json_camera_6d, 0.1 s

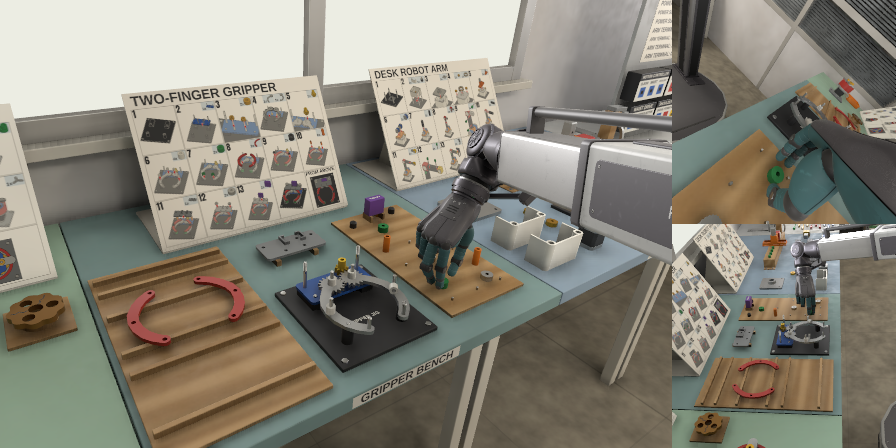R 188 87 876, -4 88 47, -73 30 -62, 31, tips 15 24 122, 24 71 123, 6 71 123, -8 31 78, -18 32 70. Base. Camera 510, 5 -88 -48
{"arm": {"position": [0.188, 0.087, 0.876], "rotation": [0.684, 0.372, -0.627, -0.728, 0.296, -0.618], "gripper": 0.031, "thumb": [0.015, 0.024, 0.122], "index": [0.024, 0.071, 0.123], "middle": [0.006, 0.071, 0.123], "ring": [-0.008, 0.031, 0.078], "little": [-0.018, 0.032, 0.070]}, "base": [0.000, 0.000, 0.000]}

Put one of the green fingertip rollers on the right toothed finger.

{"arm": {"position": [0.188, 0.093, 0.880], "rotation": [0.684, 0.373, -0.627, -0.728, 0.297, -0.618], "gripper": 0.031, "thumb": [0.015, 0.024, 0.122], "index": [0.024, 0.071, 0.123], "middle": [0.006, 0.070, 0.123], "ring": [-0.008, 0.031, 0.078], "little": [-0.018, 0.032, 0.070]}, "base": [0.000, 0.000, 0.000]}
